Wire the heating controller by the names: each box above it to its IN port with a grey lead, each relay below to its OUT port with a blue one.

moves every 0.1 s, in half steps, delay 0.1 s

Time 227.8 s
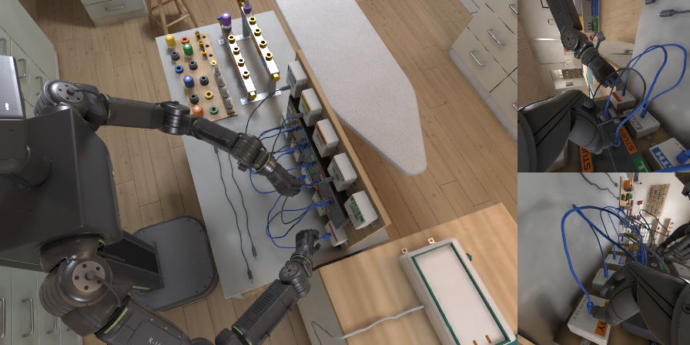C566 R545741293571566523469500595013t513521604i513558605m505537562r492534555l482533550e469689214 L526715329571567524468500595013t513478604i513443605m506463561r492466555l482467548e431704382

R455416472500506500500 L359508478500494500500m500500501l500500502
R459416472498512500500 L361522476500486500500
R459418476498526502500 L365534484500474500500
R453424478500536502500 L372540498500462500500
R443434482502544502500 L383542527500454500500
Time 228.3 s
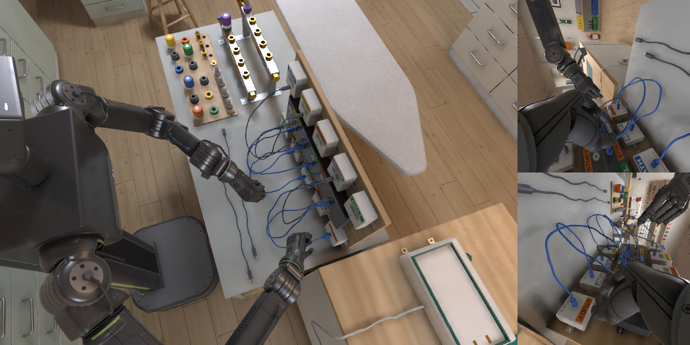C566 R537725286572567518475501597012t513522604i513557606m505537562r492534555l482533550e465678202 L499716325569566528463500593012t513478604i513443605m506464562r492466555l482467550e414715383

R431444485502548500500 L394542557500450500500
R422462491502550498500 L412542584500448500500
R418478496500552498500 L426540603500448502500
R414496500500552498500 L439538615500448502500
R414510504502552498500 L449536620502450500500
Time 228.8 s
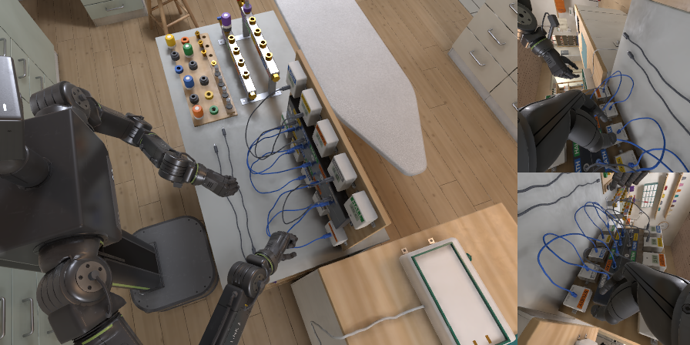C566 R523716283574567495506501600012t513522604i513557606m505537562r492534555l482533550e457678196 L479725336557567548435501576012t513478604i513443605m506464562r492466555l482467550e392722382

R416524508502550498500 L455536624502450500500e408498506
R418534512500550498500 L460534626502450500500e414500494
R425546515500550500500 L464534628502448500500e417504474
R431554525500550498500e448634584 L466532628502448500500e431500477
R445562528500548498500e381674619 L472530627502450500500
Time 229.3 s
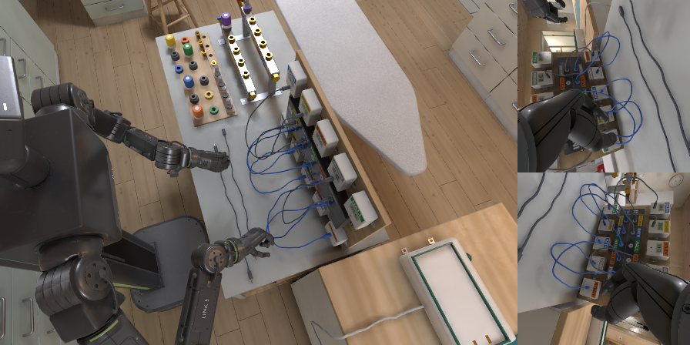C566 R506721283568567470540500592012t513522604i513557606m505537562r492534555l482533550e453692202 L469732361537567564413501549012t513478604i513443605m506464562r492466555l482467550e374722384

R455570526500548500500e340674641 L476526625502452500500e463498488
R463580520498550502500e334640645 L484524629502452500500e479506475
R467586517496550502500e356596640 L490526631502452500500e495508474
R475586517496548502500e384562629 L495538620502452500500
R483582517498542502500e407540614 L501552602502456502500
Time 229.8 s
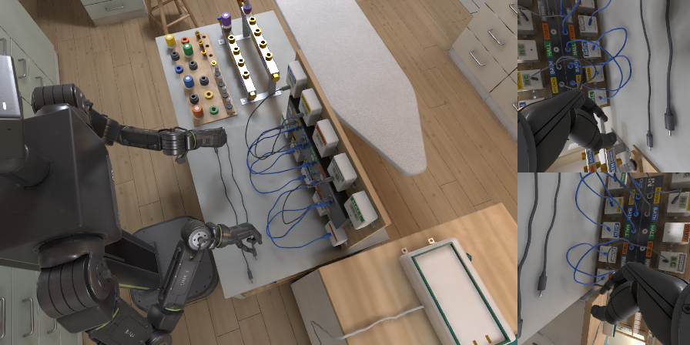C566 R497734287554567450569499573012t513522604i513557606m505537562r492534555l482533550e427722226 L465737387513567573401501517012t513478604i513443605m506464562r492466555l482467550e366722381

R489570513498532502500e428524591 L501558572500466500500
R492558510498520500500e441514569 L502560544500476500500
R494538504e460508544 L499544520
hold
R496508500
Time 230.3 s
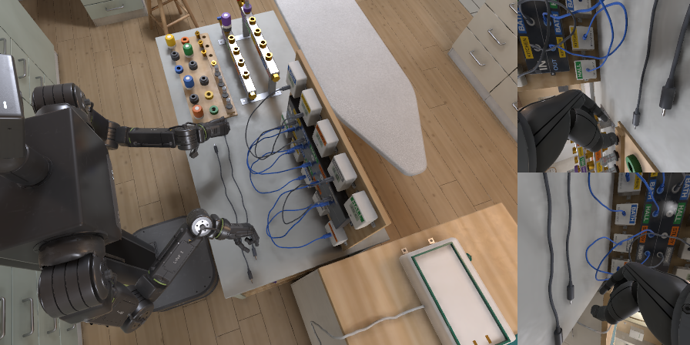C566 R495748289541567438583500556012t513522604i513557606m505537562r492534555l482533550e412727244 L464748402496567574400500494012t513478604i513443605m506464562r492466555l482467550e369723377

hold
hold
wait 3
R500500498
L500498496
hold
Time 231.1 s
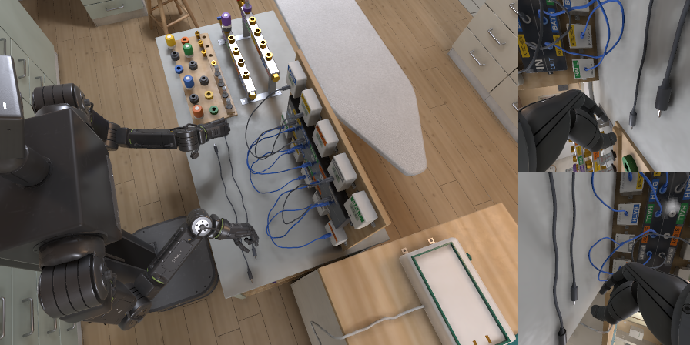C566 R495749289541567438583500556012t513522604i513557606m505537562r492534555l482533550e411727245 L464749402496567574400500494012t513478604i513443605m506464562r492466555l482467550e369724377

hold
hold
R500506498500508500500 L500506500500496500500
R502514498500518500500 L502514500500490500500
R504522500500528500500e492502554 L504524500500484500500
R506528500500532500500e485502571 L504528500500482500500
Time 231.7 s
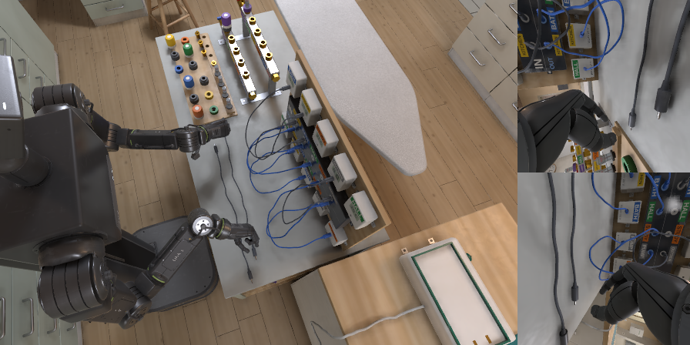C566 R495750289539567437585500553012t513522604i513557606m505537562r492534555l482533550e411728247 L465750402494567574400500492012t513478604i513443605m506464562r492466555l482467550e370724376

R504530500500532500500 L504530500500480500500
R504528500500532500500e506500550 L504528498500482500500
R502524500500528500500e517500533 L502524498500484500500
R502522500500524500500e523500525 L502522498500486500500
R502526498500518500500e519500513 L502526498500490500500
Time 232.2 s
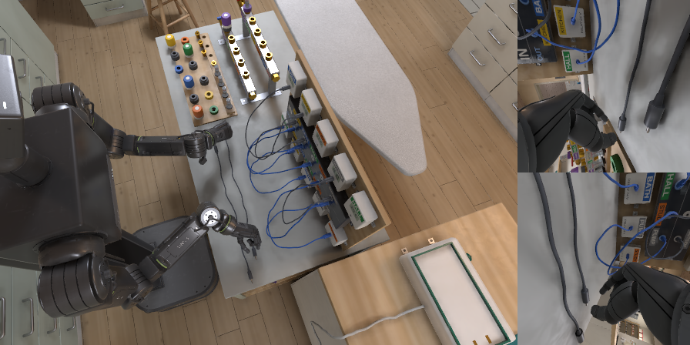C566 R496755289525567430594500535012t513522604i513557606m505537562r492534555l482533550e411728258 L465755402485567573402500480012t513478604i513443605m506464562r492466555l482467550e375726370

R500530498e514500505 L500530498
R500530498 L500530498
R498526500 L498524498
R498516500 L500516498500500500500
hold
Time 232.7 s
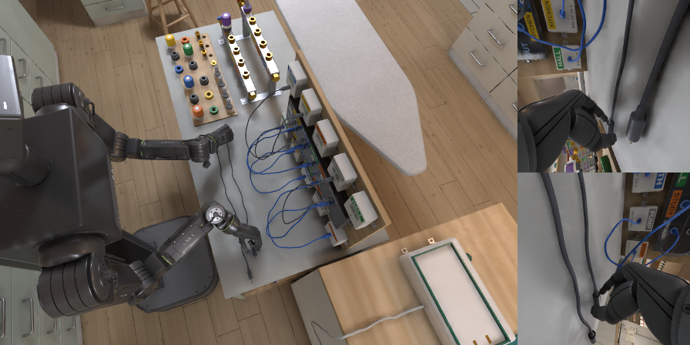C566 R496761288518567428597500525012t513522604i513557606m505537562r492534555l482533550e413728260 L466761402481567572403500475012t513478604i513443605m506464562r492466555l482467550e376727368

hold
hold
R500502498500500500500t500502500i500496499 L498500500502500500500t501498500i500502500
R500502498498500498500t500504500i501493499 L498500500504500502500t500496500i500504500
R500500498500500500500i501494500 L498500500502500502500t501496500
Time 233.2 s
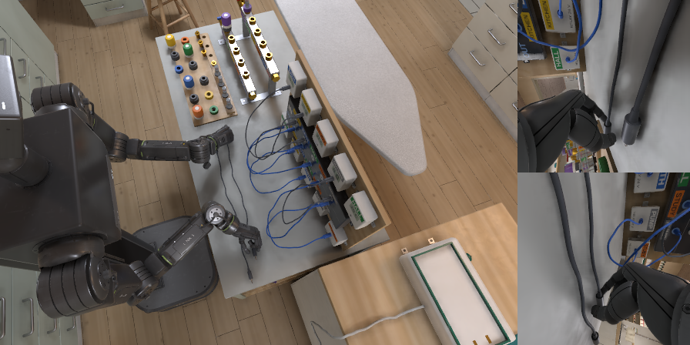C566 R496762289519567428597500525011t512523604i512556606m505537562r492534555l482533550e413728260 L466762402481566572403500475012t512478604i512444605m506464562r492466555l482467550e377727368

Rt501504500 L498500500498500500500t501496500i501505500
Rt501504500i501494500 L498500500498500500500t501496500i501506500
R498502498498500500500i501492499 L498500498500500500500i501506500
R498502498500500500500t500503500i501492499 Lt500496500i501507499
R498500498t500504500 L498500498498500500500t500496500i501508499
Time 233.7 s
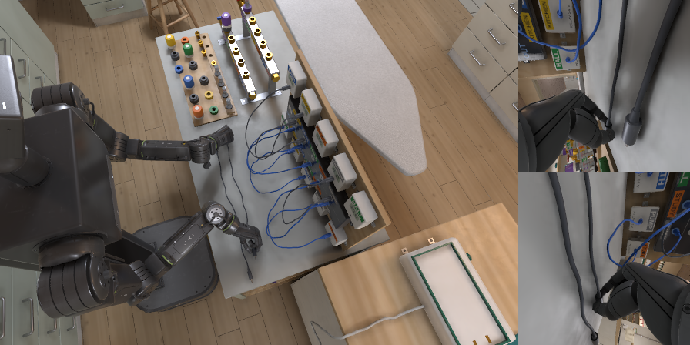C566 R496762289519566427597500525004t513528604i513552606m505537563r492534555l482533550e414728260 L466762402481566573403500475004t513472604i513448606m506464563r492466555l482467550e377727368

R498492498502500502500t501506498i502490497m500500499r500500499 L498488498t500501500i501506499
R498480498502498502500t501514495i503482493m500500497r500500497l500500498 L496474496t501493497i502511496m500500499r500500499l500500499
R498466498502492500500t502517493i504480491 L496456492500508500500t502484494i503516493m500500497r500500497l500500498
R498454500500482500500t501512496i502488496m500500497l501500498e483500489 L495446484500516500500t502486495i502510496l501500498e480498501
R500446500500472500500t501509497i502491497m500500497r500500498l501501498e473500485 L493436472500526500500t501489497i501507498m500500497l501500498e470498495
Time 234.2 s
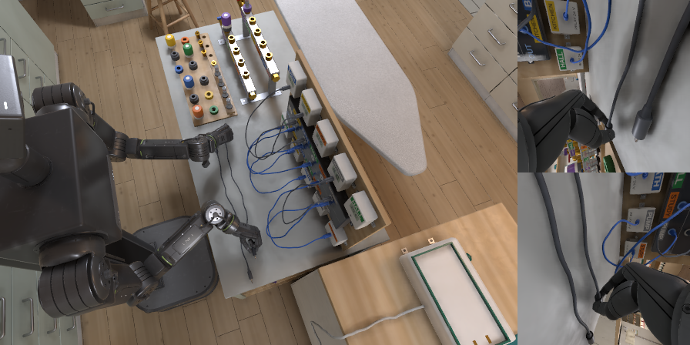C566 R496759289520567429596500527001t513528604i513548606m506537560r492534553l482533548e413728259 L466758402483567572403500477002t513472604i514452605m506463561r492466554l482467549e376727368

R502436502500464500500t501510497r500500498e477500475 L490432462500532500500m500500497r500500498l501500498e462496500
R502430502500458500500m500500497r500500498l500500498 L488430448500538500500t501491497i501509497r500500498
R504426504500454498500t501512496i501488496r500500498l500500498 L487434437502542500500t501489497i502512496m500500497r500500498l500500498
R506424506500452500500t502514495i502486494m500500497r500500498 L491440424500544500500t501487496i502515495r500500498l500500498
R508424506500452500500t502516494i503484493r500500498l500500498 L494446418500544500500t502485495i503516494m500500497r500500498
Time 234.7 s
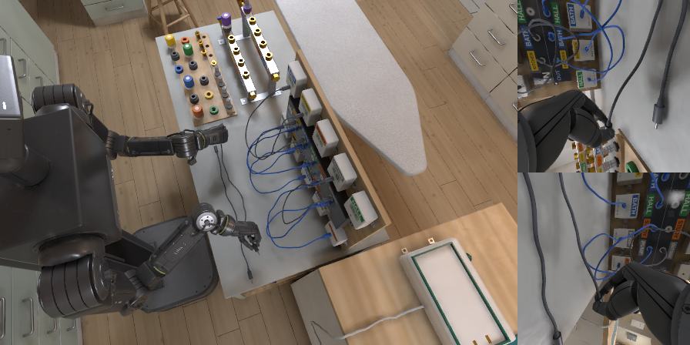C566 R497746290538567437585500552002t513528604i513549606m506537556r492534550l482534545e410728253 L464745392501567574400500501002t513471604i513451606m506463557r492466551l482467546e369726369

R510422506500452500500t502518493i503482492m500500498r500501498 L500452414500544500500t502483493i503518492r500500498l500500498
R510424506500452500500t502519492i502481491m500501498l500501499 L504456414500544500500t502481492i503519491m500500498r500499498l500499498
R512424505500452500500t503520492i499480491l500501499 L510458411500544500500t502480492i503520491m500499498
R512424507500452500500t506518493i496480490r499501499e536494464 L514462413500544500500
R516424505500450500500t509518493e543492468 L518464413500544500500t504481492r500499499l500499499
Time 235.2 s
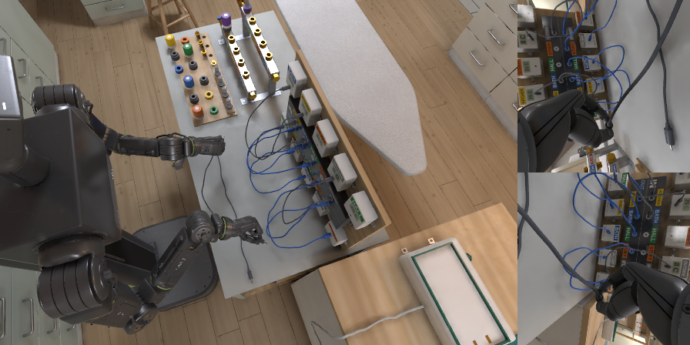C566 R500732292555567451566501575000t509531603i518548606m506538553r492535548l482535543e416727243 L466736377521567571404499529000t512470604i518452606m506463554r492465548l482466543e366724373

R518424505502450500500t510518493i503479491e554488464 L520466413498546500500
R522424503502452498500e578478445 L522466413498546500500t507481492
R524426503502452500500e589468434 L524468413498546500500
R526428501500452500500t500520491i504481491r500501499e593460434 L528466417500544500500
R530430499500452500500e597446428 L535464420500544500500
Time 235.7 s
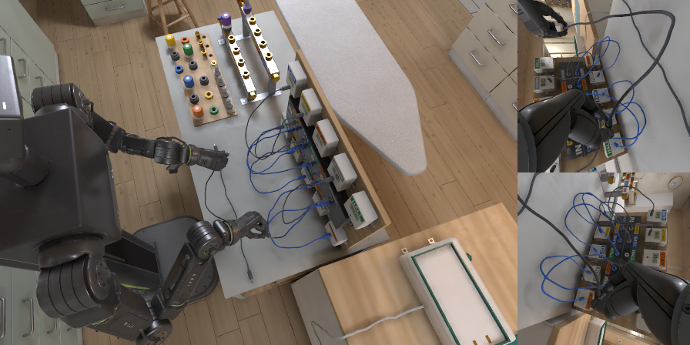C566 R505715294570567475533500594001t518529604i513548606m506538553r491535547l482535543e429724234 L471728357544567560420499560001t513470604i515451606m506462553r492465547l482465543e372724376

R532430499500450500500e602426413 L541460426498544500500
R536432496500450500500t498519492i504480491e604404401 L547456434498546500500
R538434492500452502500e596394406 L556452445498546500500e600480544
R542434490502452502500 L564448461500546500500
R546436490502454502500t497518493 L571444479500546500500
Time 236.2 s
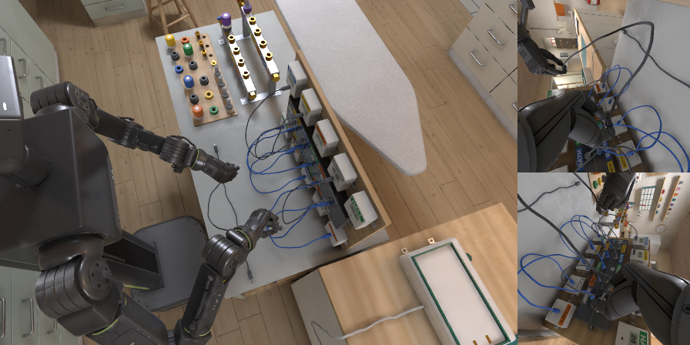C566 R512702294574567500499501600001t517530604i513549606m506538553r491536547l482535543e449709217 L481720343560567543442499582002t514471604i515451606m506462553r492465547l482465543e387724380

R550436492502454502500 L576442497498544500500
R556432492502460500500 L585438510498538500500
R564432493502468500500 L597436522498528500500
R578444493502480500500 L611444525498518500500
R588462494 L621458525
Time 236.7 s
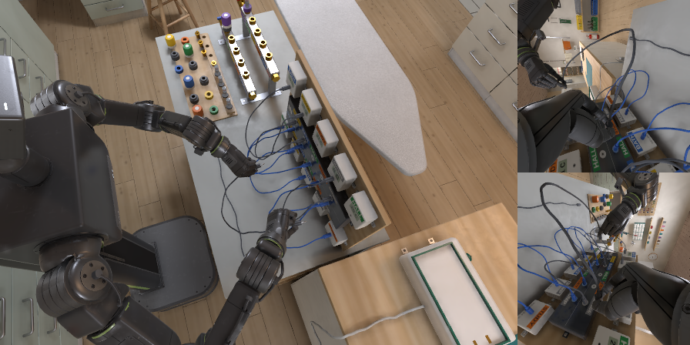C566 R524689293571567521471501596001t514529604i513549605m506538553r491536547l482535543e461695211 L499709342569567526466499594002t515471604i515451606m506462553r492465547l482465543e408714390

R594488498 L623486521
R590510502 L619512517
R580522508 L605526513
R567524511 L589530514
R551520512t501520492 L569526513
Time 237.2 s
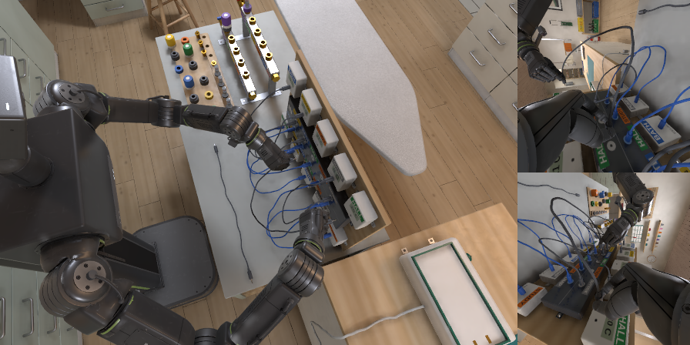C566 R543688293570568524468500595001t514529604i513549605m506538553r491536547l482535543e471691219 L523708345570568523469500595002t515471604i515451606m506462553r492465547l482465543e424706388

R537516512 L549520512
L528512507
R508504506t500514495i503485495
R500500502t499509497i502491497 L502500502t502486495i501514494r499499499
Lt502492498i500509497
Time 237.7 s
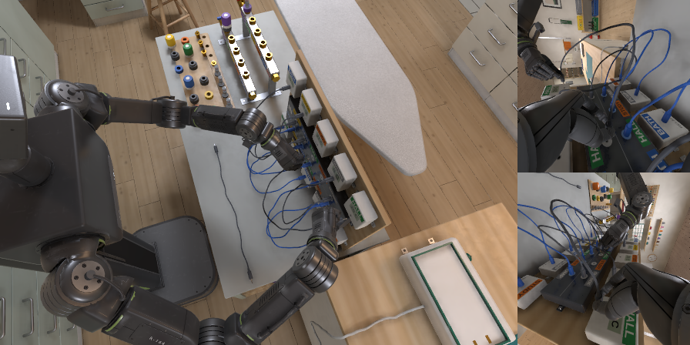C566 R549691295570567523468500595002t513529604i514549606m506538553r491536547l482535543e474691224 L531712347570568524468500595002t515471604i515451606m506462553r492465547l482465543e430703386

Rt500508497
Ri501489496 Lt501491497i501509497
hold
hold
R496498502t502510497i501491497 L496500502t499491497
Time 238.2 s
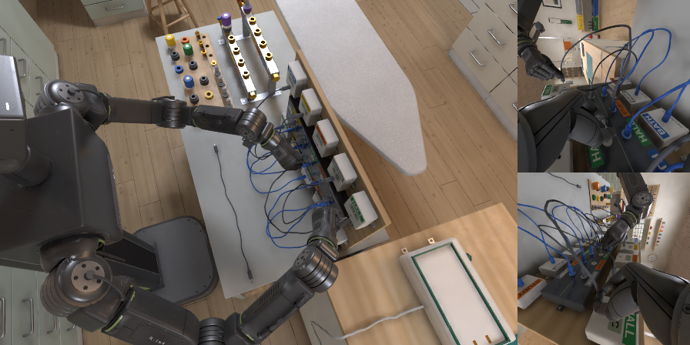C566 R549691295570567523468500595002t512528604i514549606m506538553r491536547l482535543e474691224 L532711347570567524468500595002t516471604i513451606m506462553r491464547l482465542e430703385

Le500504494
hold
hold
hold
hold
R502498506 L504496500
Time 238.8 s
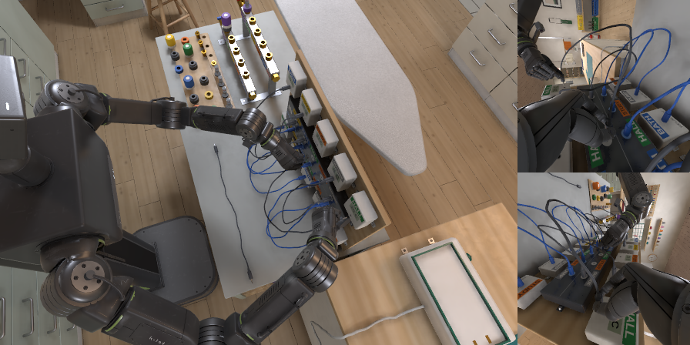C566 R549691295570567523468500595002t513528604i514549606m506538553r491536547l482535543e474691224 L532712347570567524468500595002t515471604i513450606m506462553r491464547l482465542e429704385

R506496510 L512496497t498491497
R511496512 L516496499
R510498510 L514498501
R510498506 L512498503
R510498504 L510498506
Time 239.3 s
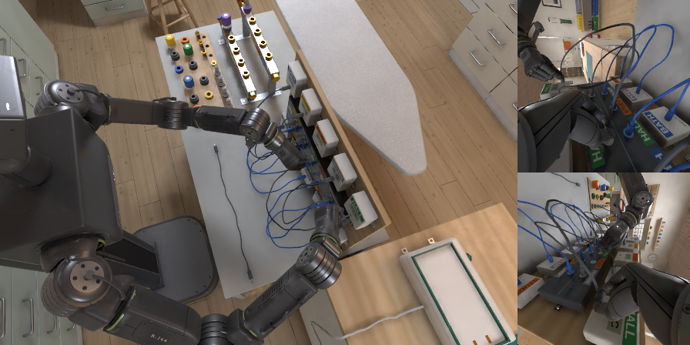C566 R551691297570568523468500595002t513528604i514549606m506538553r491536547l482535543e475690226 L534711347570567524468500595002t514471604i513450606m506462553r491464547l482465542e431702384

R510498504 L508498506
R508498504 L508498506
R506498504 Lt500489497i502512496
Rt502511497i501490497 L506498506t499487496i502514495
Rt502513496i501488496 Lt499485495i503516494
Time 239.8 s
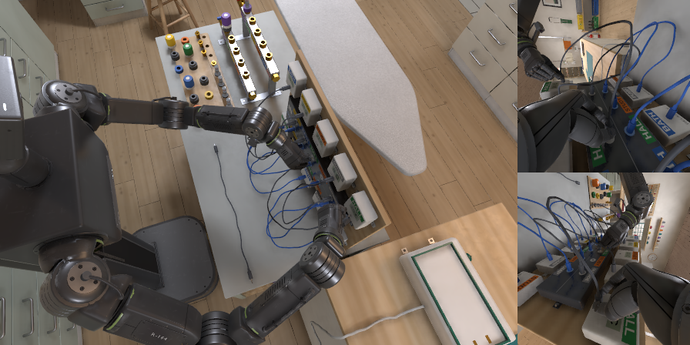C566 R553690297570567523468500595002t514528604i514549606m506538553r491536547l482535543e476690228 L536711348570567524468500595002t515471604i513451606m506462553r491464547l482465542e433701383

Rt502515495i502485495 Lt499483494i503518493
Rt501516494i503483493 Lt499482492i503520491
Rt501517493i504480492 Lt499481492i504520491
R504500502500498500500t501522490i504476488 L504502506500504498500t500478490i504523489
R508500502500496500500t501523490i504476488 L504502510500512498500t500477490i502524488
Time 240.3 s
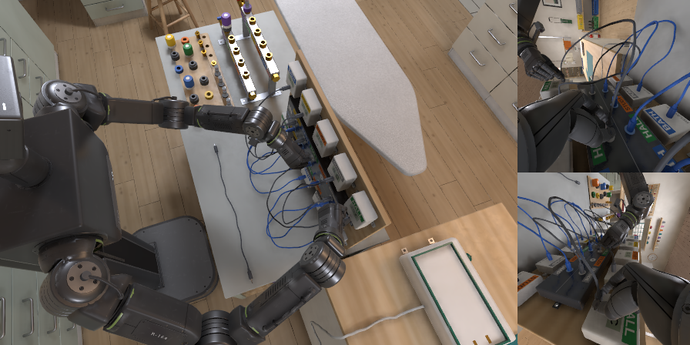C566 R553690297570568523468500595001t515530604i513549606m506538553r491536547l482535543e476689228 L536711348570567523468500595001t515470604i515451606m506462553r491464547l482465542e433701383

R510500500500494498500i505475488 L507502512500518498500
R512502499500494498500 L509500514500520498500
R512502501 L509500514500518500500
hold
hold
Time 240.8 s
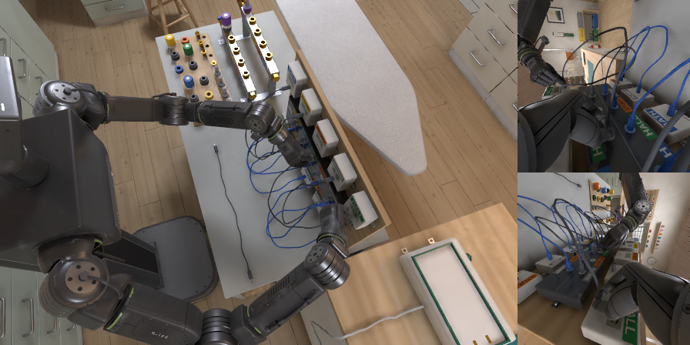C566 R554691297569567526465500594001t515530604i513549606m506538553r491536547l482535543e477689229 L537711349573567515479500598001t515470604i513451605m506462553r491464547l482465542e434699386

hold
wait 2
R500500500t500512496i502487495 L500502502t499488496i502513495
R494502498t499500500i500499500 L494504498t500501500i500501500
R488502497t500499500i500501500 L488506497i500499500
R482502495t500499500i500501500 L480504495t500502500i500499500
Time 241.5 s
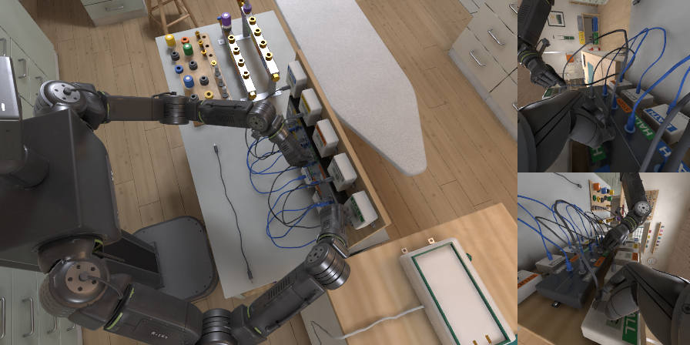C566 R554691297569567526465500593002t515529604i513550606m506538553r491536547l482535543e477689229 L537711349573567514481500598002t515471604i513450606m506462553r491464547l482465542e434699386

R476500493t500498500i500502500 L476502493t500501500i500498500
R474498493t501498500i500502500 L474500491t500502500i500498500
R480498495t501496499i500503499 L480498495t500503500i499497500
Rt500498500i500503499m500500502r500500501l500500501 Lt500502500m500500502r500500501l500500501
R496500500t498499500m500500503r500497503l501498502 Lt499502500i500498499m500502503r500501503l500501503
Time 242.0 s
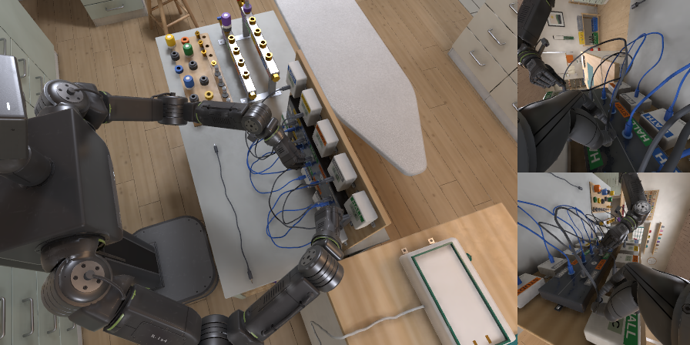C566 R551691296570567526465500594007t515526604i513553606m506538553r491536547l482535543e475690226 L533712348573567514481500598007t515474604i513447606m506462553r491464547l482465542e431701387

Ri499501500m500499504r500498505l500498504 Lm500501506r500502506l500502505
Rt498500500m500499506r500499503l500499503 Lt498501500m500500504r500501504l500501503
Rr500500502l500500502 L496498500m500500502
Rm500501503r500501503l500501503 Lm500500502r500501503l501500501
Rm500500502
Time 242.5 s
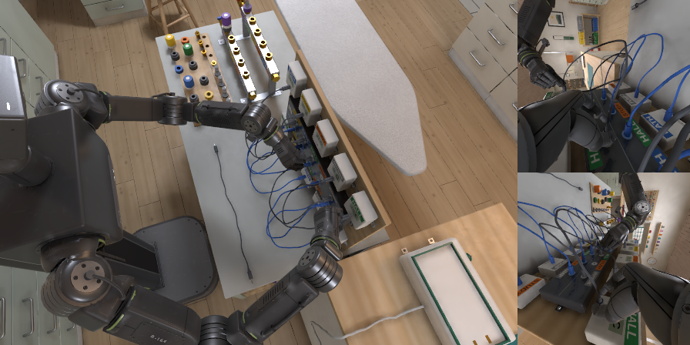C566 R551691296569567526465500594009t513525604i513555605m506537558r491534551l482533546e475690226 L533712348573567514481500598009t513476604i513445605m506463558r491465552l481467547e431701387

R496498500l500500501 L496498500
Rr500500502l501500501 Lm499500502r500500502l500500501
Rm499500502 L496498500l500500501
Lm500500502l500500501
Rr500499501l500499501 Ll500500501
Ll500500501
hold
R498498502500502498500t500503500i501495500 L498500500502492498500t500496500i500503500l501500501
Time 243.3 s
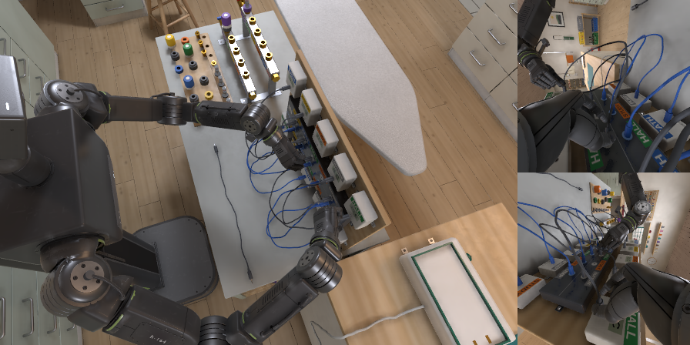C566 R550691296569567526465500594008t513525604i512555605m505537563r492534556l482533550e474690225 L533712348573567514481500598009t513476604i513445605m506464562r491466556l482467549e430701387

R496496502502506496500 L498500498502478496500
Ri501495500 L498498496502474496500i500504500
R496496502500506500500t500503501i500495500 L498496496500480498500t500497500i500504500
Ri500495500 L498496498t500497500i500504500
R498500502500502500500t500504500i500495500 Lt500497500i501504500
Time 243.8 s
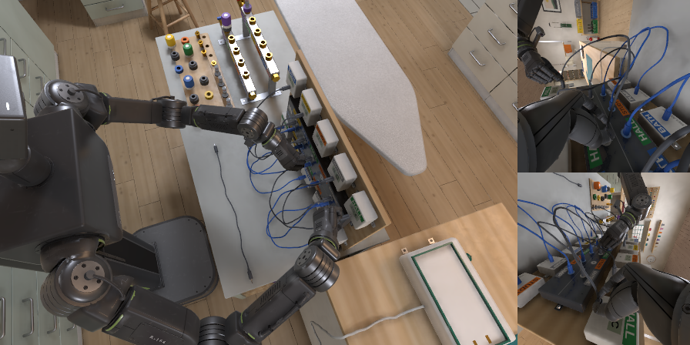C566 R550691296571566524467500595003t513528604i514550606m505537563r492534556l482532550e474691225 L533712348572566523470500595003t513472604i513449605m506464562r491466556l482467550e430703385

Rt500506500 Lt500497500i501504500
R498500502500500500500t500506500i500500499 Lt500497500i501504500
R500498502500500502500t500505498i501494498m500500499 L500498502500500502500t499500500i500504500
R504498504t501508496i502489496m501500498r500500498l501501498 L504498504t500498499i500502499
R510498506t501511495i503485495m501500497 L510498506t501493498i501507498m500500499r500500498l500500499
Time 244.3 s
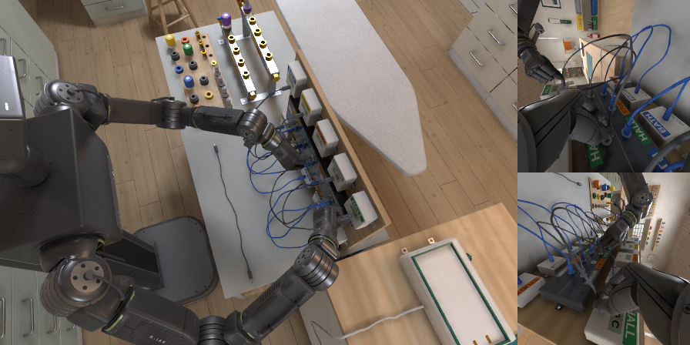C566 R550691296571566524468500595000t513531605i513547606m505537563r492534556l482532550e474691225 L533712348571566524468500595000t513469605i514453606m506464562r491466556l482467550e430703385

R516498507r500500497 L516498509t501490497i502509497m500500497l500500498
R520498507t500512496i501488495m500500497l500500498 L520498509t500489497i501510497r500500497
R526500509r500500498 L525500511i501511496m500500497l501500498
R531502511m500500497r500500498l500500498 L529502513t499488496i501512495m500500497r500500498l501500498
R532502511 L529502513r500500498
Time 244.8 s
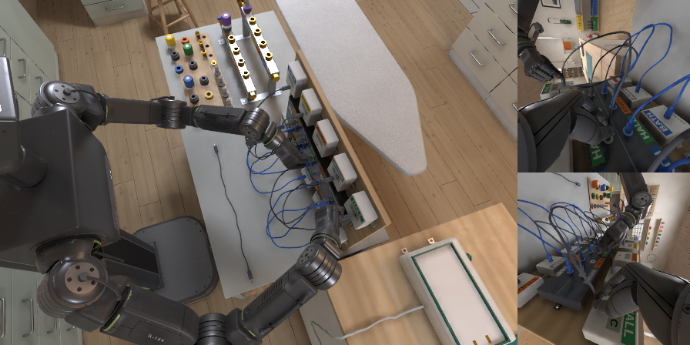C566 R551690296570567524468500595000t515530605i514544605m506537558r492534552l482533547e476690228 L534711348571567524468499595000t515468604i514454606m506464559r491466553l482467548e432701384

R532504509i502490496m500500497r500500498l501501498 L527502513m500500497r500500498l500500498
R528508507 L527504513
Rt498509497i501494498m500500498r500501498l500500498 L527506513m500500497r500500498l500500498
hold
Lm500499498r500499498l500499498
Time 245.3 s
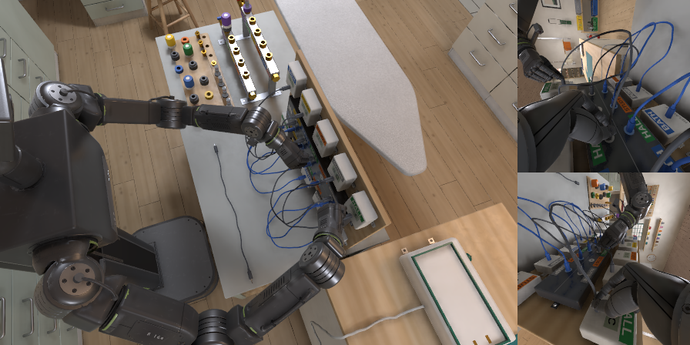C566 R553690297570567524468500595000t516530605i515544605m506537555r492534550l482534545e477689230 L535711348571567524469499595000t517469605i514455605m506463555r492467551l482467545e433700384

Rm500500501r500501500l500500501
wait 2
R514510501m500500501r500500501 L512506509t497485494i502513494r500499499l500499499
R502508498m500500501 L502504506t497484494
R494508496 L494504502i503514494
R488504495m500500501l500500501 L488502501r500499499
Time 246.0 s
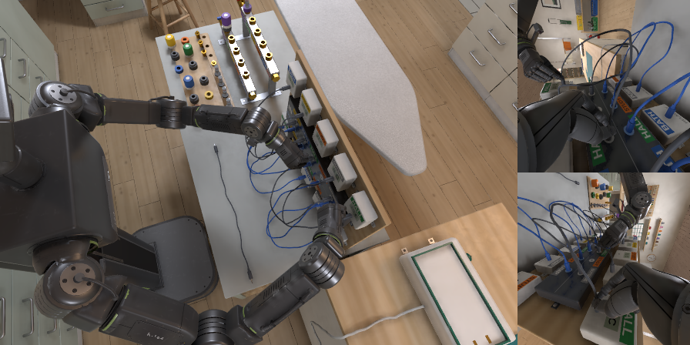C566 R552690297570567524468500595000t516530605i514544605m506537556r492535550l482534545e477689229 L535711348571567524469499595000t517469605i514455605m506462553r492465548l482465543e433701384

Rt499509497i501492497 L488500499
R490502496t500511497i502490496
R492500496t500512496i502489496m500500499r500500499l500500499 L490494496
Rt500513495i502488495m500500498 Li497510495
Rt501514495i502486495r500501498l501501498
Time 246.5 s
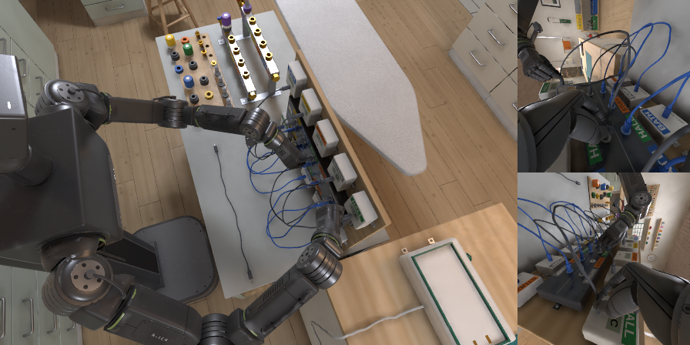C566 R552691297571567524468500595000t513530605i514545605m506537557r492535550l482534546e475690226 L534712349570567524468499595000t513465604i519459604m506462553r492464547l482465542e431702385

Rt502515495i503485494m500501498
hold
hold
Rt502515494i503483493m500500499r499500499l500500499
hold
